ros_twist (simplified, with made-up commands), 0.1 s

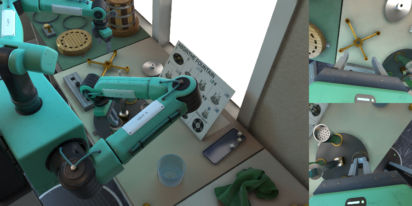R 340 10 128, 22 -27 -94, -78 -62 0, 15. L 545 399 171, 0 0 -100, 0 -100 0, 74. Base. Camera -41 -707 1174, 42 50 -76, 78 -63 1

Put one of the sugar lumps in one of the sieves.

right_twist: {linear: {x: 0.004, y: 0.001, z: 0.003}, angular: {x: 0.00, y: 0.00, z: 0.00}}
right_gripper: {position: 0.030}
left_twist: {linear: {x: 0.000, y: 0.000, z: 0.000}, angular: {x: 0.00, y: 0.00, z: 0.00}}
left_gripper: {position: 0.074}
cmd_vel: {linear: {x: 0.000, y: 0.000}, angular: {z: 0.00}}
